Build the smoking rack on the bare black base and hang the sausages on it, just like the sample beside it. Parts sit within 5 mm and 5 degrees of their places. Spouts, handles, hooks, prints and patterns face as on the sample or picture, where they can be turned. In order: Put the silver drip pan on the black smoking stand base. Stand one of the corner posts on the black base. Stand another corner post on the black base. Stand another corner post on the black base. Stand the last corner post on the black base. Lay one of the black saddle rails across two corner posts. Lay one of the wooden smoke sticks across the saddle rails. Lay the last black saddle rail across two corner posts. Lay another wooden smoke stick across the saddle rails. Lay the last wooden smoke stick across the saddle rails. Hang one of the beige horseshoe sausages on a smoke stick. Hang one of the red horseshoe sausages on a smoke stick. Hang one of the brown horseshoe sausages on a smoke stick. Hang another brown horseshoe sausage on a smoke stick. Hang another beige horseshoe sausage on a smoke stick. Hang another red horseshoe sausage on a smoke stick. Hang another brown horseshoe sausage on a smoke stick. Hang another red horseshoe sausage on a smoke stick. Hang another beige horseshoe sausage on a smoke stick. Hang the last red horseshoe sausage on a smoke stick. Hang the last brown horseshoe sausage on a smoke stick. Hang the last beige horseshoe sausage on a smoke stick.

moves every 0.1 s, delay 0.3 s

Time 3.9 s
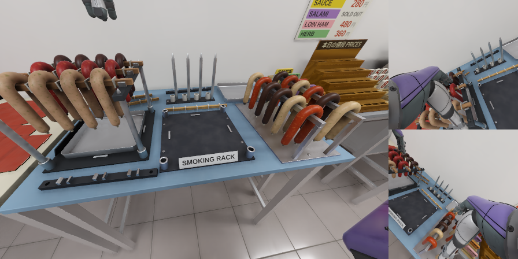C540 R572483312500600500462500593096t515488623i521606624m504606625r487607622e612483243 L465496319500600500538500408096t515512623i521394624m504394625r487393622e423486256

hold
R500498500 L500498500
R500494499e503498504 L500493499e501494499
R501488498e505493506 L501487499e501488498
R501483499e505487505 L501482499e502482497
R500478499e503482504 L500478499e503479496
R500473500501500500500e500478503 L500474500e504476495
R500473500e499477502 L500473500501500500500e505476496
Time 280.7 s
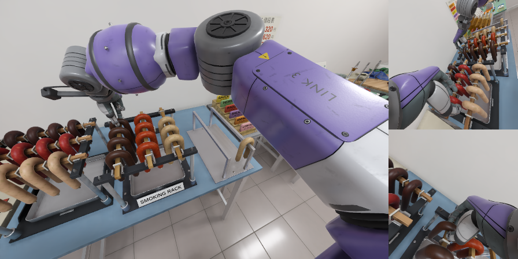C540 R430568344502600500461501592019t515529624i524563626m506563625r489543556e514510309 L368548287500600500461500408030t515476625i524431625m506431625r490460566e381524202

Rt500497500i500503500m500503500
Ri500504500m500503500r500499504
Rm500503500r501498506
Rr501498506
R500498500t500499500i500503500
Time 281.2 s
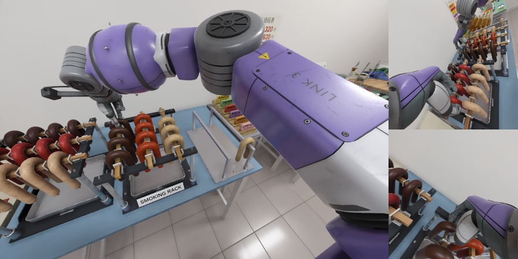C540 R431568344502600500461501592026t515526624i524566625m506567625r489543556e514510309 L368548287500600500461500408030t515476625i524431625m506431625r490460566e381524202

R500488500
R503477500
R516475499i499500500r500500502
R531480499i500499500r500500503
R543487499i500499500e543484509
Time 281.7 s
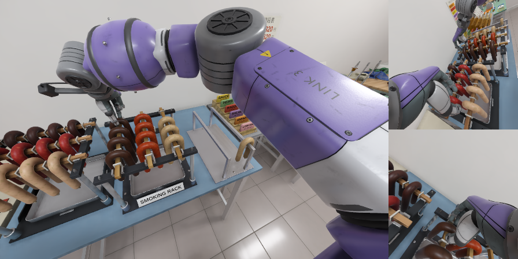C540 R431565344502600500461501592030t515525624i524570625m506569625r490540562e514509309 L368548287500600500461500408030t515476625i524431625m506431625r490460566e381524202

R550492499e550485508
R553497498r500500501e553489506
R554498498e554493504
R555502498e554499502
R553502499e552500498
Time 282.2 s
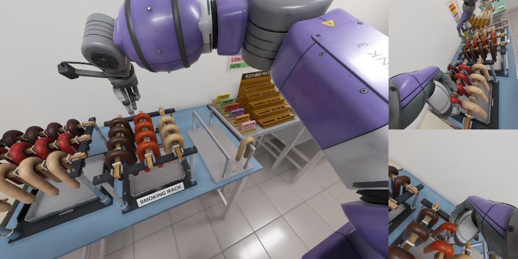C540 R450556343502600501461500592029t515525624i524569625m506569625r490540565e532501312 L368547287500600500461500408030t515476625i524431625m506431625r490460566e381524202

R555504499499499499500e553503495
R553503498500499499500e552505492
R553506498e550510490
R554509499e551512486
R552513499500499498500
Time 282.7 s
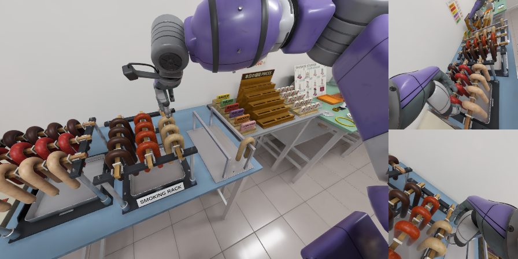C540 R479557343502600501460500592029t515525624i524569625m506569625r490540566e561500313 L368548287500600500461500408030t515476625i524431625m506431625r490460566e381524202

R551517498
R550518498
R550517499
R550515498
R552515498
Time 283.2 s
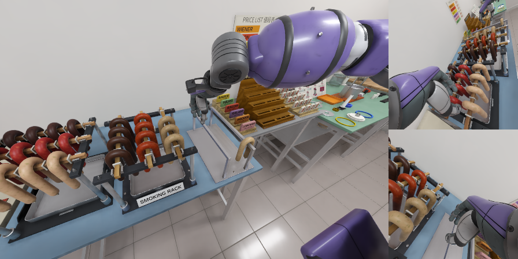C540 R508563342503600502460500592029t515525624i524569625m506569625r490540566e588508305 L368548287500600500461500408030t515476625i524431625m506431625r490460566e381524202

R551515499
R552515499
R549514498
R546514498500500499500
R533514499
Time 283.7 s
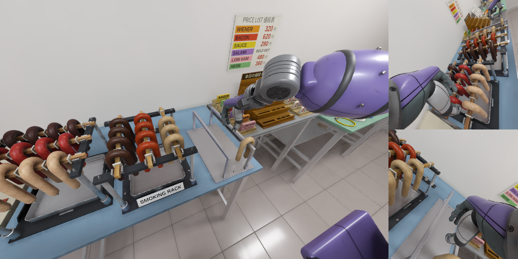C540 R535572342504600501460500592029t515525624i524569625m506569625r490540566e611523289 L368547287500600500461500408030t515476625i524431625m506431625r490460566e381524202

R520513500
R509507501
hold
R500500500
hold
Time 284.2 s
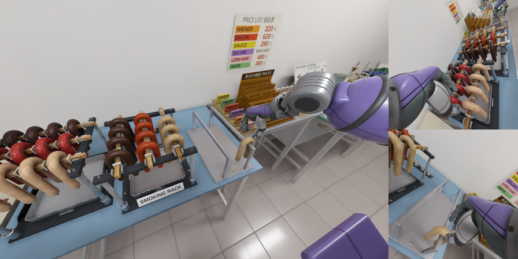C540 R553579341504600502460500591029t515525624i524569625m506569625r490540566e620534272 L368547287500600500461500408030t515476625i524431625m506431625r490460566e381524202

R499501500
R500505500498500502500
R500509500497500503500
R500512500
R500514500
R500514500
R500512500
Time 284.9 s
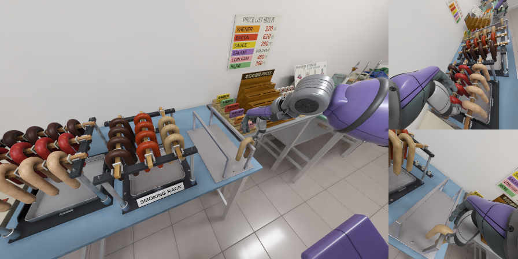C540 R553581341502600499460502591029t515525624i524569625m506569625r490540566e621535272 L368548287500600500461500408030t515476625i524431625m506431625r490460566e381524202

R500507500
hold
hold
hold
Rt500504500i500495500m500496500
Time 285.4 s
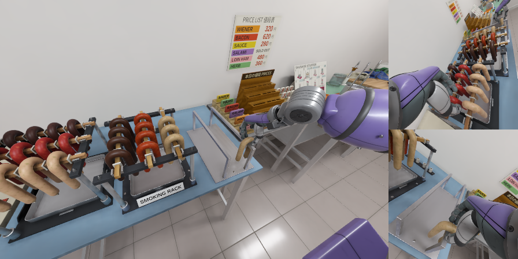C540 R553587341502600499460502591029t515525624i524569625m506569625r490540566e621535272 L368547287500600500461500408030t515476625i524431625m506431625r490460566e381524202

hold
Rt500504500i500495500m500496500
Rt500504500i500495500m500496500
Ri500495500m500496500
Rt500499500i499500500m500495500
Rt500503499i499498499m500499499
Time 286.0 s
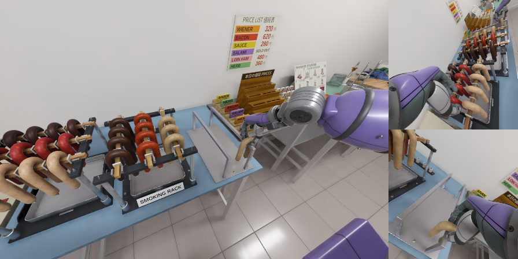C540 R553587341502600499460502591022t515528624i524565625m506565625r490540566e621535272 L368548287500600500461500408030t515476625i524431625m506431625r490460566e381524202

Rt501509498i499496499m500499499r500500498
Rt501513496i500494498m500498498r500500497
Rt501511497
R500492500i499493498m500495498r500500497
R500477500r500500497
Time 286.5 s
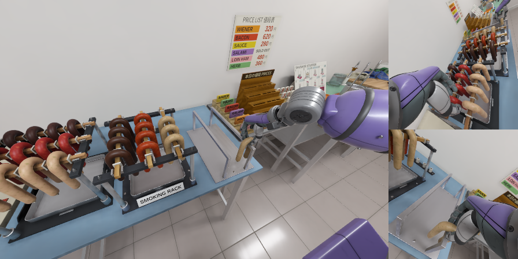C540 R553587341502600499460502591019t515529624i523563626m506563625r490540565e621535272 L368548287500600500461500408030t515476625i524431625m506431625r490460566e381524202

R500462500
R500452500r500500497
R500448500
R500452500t502510498r500501497
R492458502
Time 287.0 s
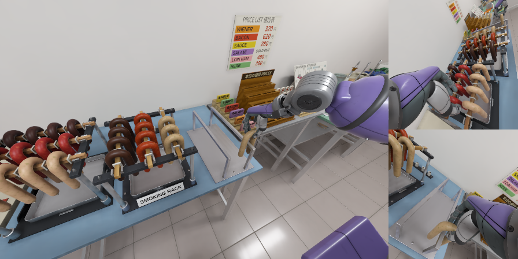C540 R553576341502600499460502592018t515530624i524562626m507563625r490540560e621534272 L368547287500600500461500408030t515476625i524431625m506431625r490460566e381524202

R480465506
R467473510r500501499
R458476512
R453478513e471469535
R452478514r499501499
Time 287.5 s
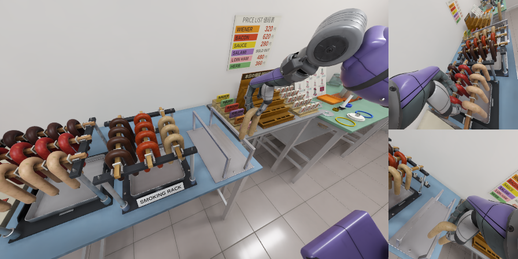C540 R548553343502600499460502591018t515530624i524562626m507563625r490542557e617528279 L368547287500600500461500408030t515476625i524431625m506431625r490460566e381524202

R454479514500500500500
R453479515499499500500
R451479515
R452481515e458477521
R452483515e456478518
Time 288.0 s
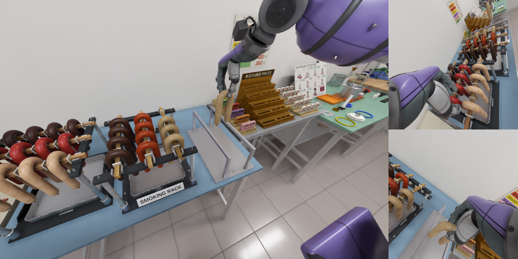C540 R523541350502600498459503591018t515530624i524562626m507563625r489543556e601512297 L368547287500600500461500408030t515476625i524431625m506431625r490460566e381524202

R451485513e455483516
R448489512500499500500e452486514
R448495509e453490511
R447501507e453494509
R449506505501499501500e454497507
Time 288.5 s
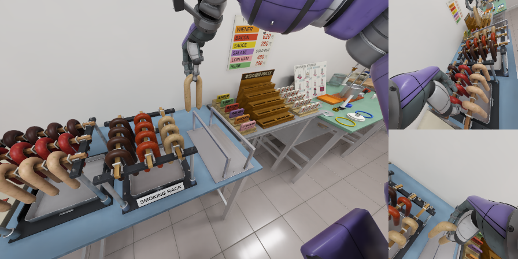C540 R496532357502600497459504591018t515530624i524562626m507563625r489543556e576501308 L368547287500600500461500408030t515476625i524431625m506431625r490460566e381524202

R457509503
R472512501
R485510500
R496505500
R500501500
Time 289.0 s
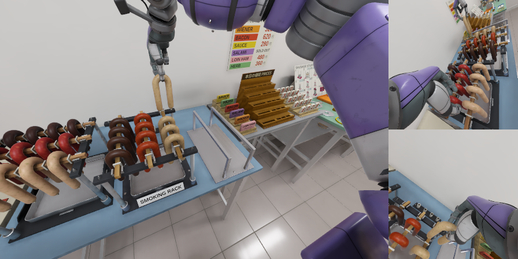C540 R471534360502600497457504590018t515530624i524562626m507563625r489543556e552498313 L368548287500600500461500408030t515476625i524431625m506431625r490460566e381524202

hold
hold
R500507500500501500500
R500514500501502500500
R500516501501503499500
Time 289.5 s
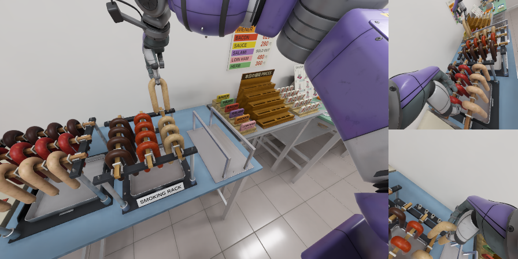C540 R468536360502600497457503590018t515530624i524562626m507563625r489543556e548499313 L368547287500600500461500408030t515476625i524431625m506431625r490460566e381524202

R500514500501502499500
R500512500501502500500
R501511500
R501519500
R500529500e500509504
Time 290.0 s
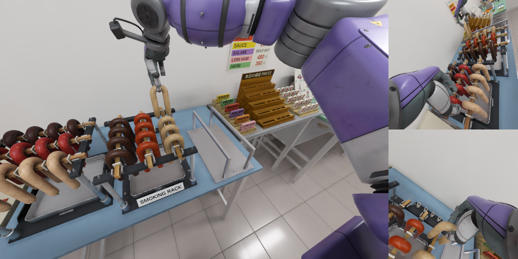C540 R468543360503600499460502592018t515530624i524562626m507563625r489543556e549501314 L368548287500600500461500408030t515476625i524431625m506431625r490460566e381524202

R499538500
R500539500
R500535500
R500528500
R500516500
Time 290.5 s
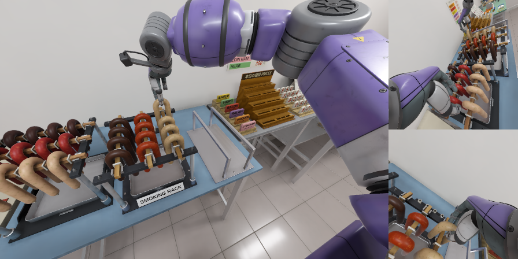C540 R468558360502600499461502592018t515530624i524562626m507563625r489543556e550506316 L368548287500600500461500408030t515476625i524431625m506431625r490460566e381524202

Rt502511497m499497499
hold
hold
Rt501508498i499495499
Rt500503500i500498500m500499500
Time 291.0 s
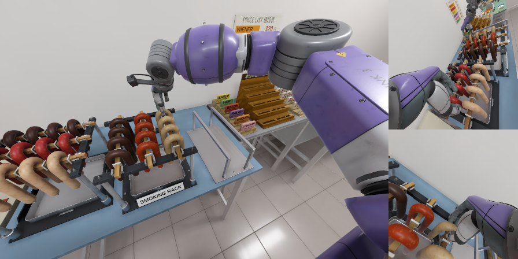C540 R468567360502600499461502592018t515530624i524562626m506563625r489543556e550512318 L368548287500600500461500408030t515476625i524431625m506431625r490460566e381524202

Rt500499500i500501500m500501500
Rt500499500m500501500
Rt500498500i500502500m500502500
Rt500498500i500502500m500503500
Rt500496500i500504500m500504500
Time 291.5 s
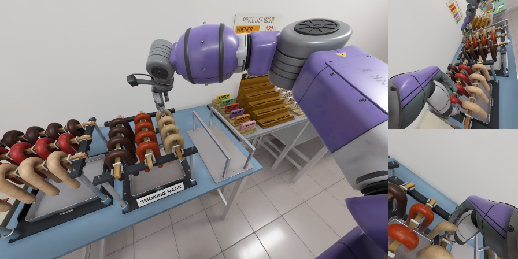C540 R468567360502600499461502592020t515529625i524563626m506563625r489543556e550512318 L368548287500600500461500408030t515476625i524431625m506431625r490460566e381524202

Rt500497500i500505500r500499503
Rm500502500r501497506
Rr501498506
R500498500i500502500
R500488500e499492498
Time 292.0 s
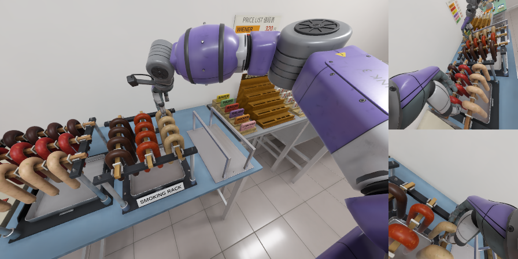C540 R468567360502600499461502592028t515525624i524568626m506568625r489542557e550512318 L368548287500600500461500408030t515476625i524431625m506431625r490460566e381524202

R503476501e502486496
R514470503501497500500r500500502
R527472506500495500500r500499503
R539478508500493500500i500499500
R545484509500492500500r500500502
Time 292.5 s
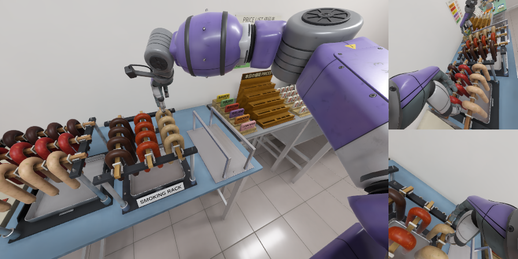C540 R469560360502600499461502592030t515524625i524570626m506569625r490541562e550508317 L368548287500600500461500408030t515476625i524431625m506431625r490460566e381524202

R545488509500492500500e540503491
R545488509499492499500e537502489
R546488509499492499500e535504488
R544489509500493500500e532506488
R538493508500494500500e526505489
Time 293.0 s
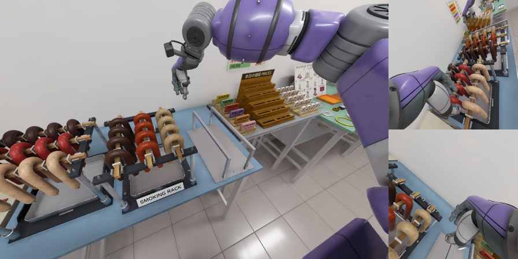C540 R491550365502600500449501586030t515524625i524569626m506569625r490540566e569507314 L368547287500600500461500408030t515476625i524431625m506431625r490460566e381524202

R527496506500495500500e518505492
R514499503
hold
hold
hold
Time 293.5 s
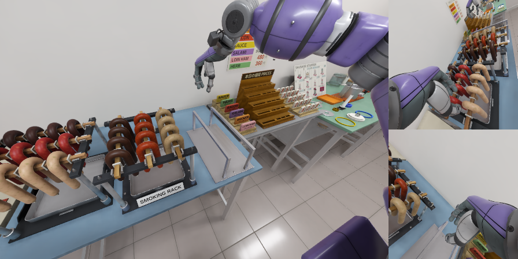C540 R510546369502600500439501579030t515524625i524569626m506569625r490540566e584510308 L368547287500600500461500408030t515476625i524431625m506431625r490460566e381524202

hold
hold
hold
hold
hold
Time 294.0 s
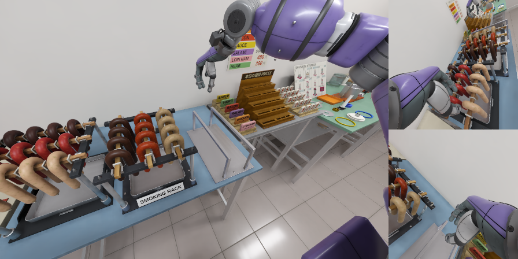C540 R510546369503600500439501579030t515524625i524569626m506569625r490540566e585511308 L368548287500600500461500408030t515476625i524431625m506431625r490460566e381524202

hold
hold
hold
hold
hold
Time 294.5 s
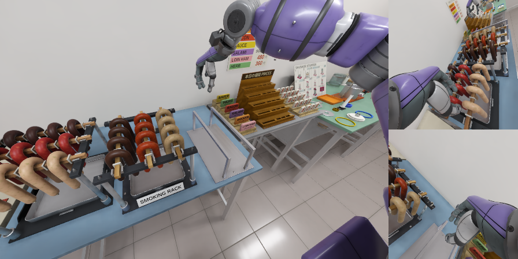C540 R510546369503600500439501579030t515524625i524569626m506569625r490540566e585511308 L368548287500600500461500408030t515476625i524431625m506431625r490460566e381524202

done
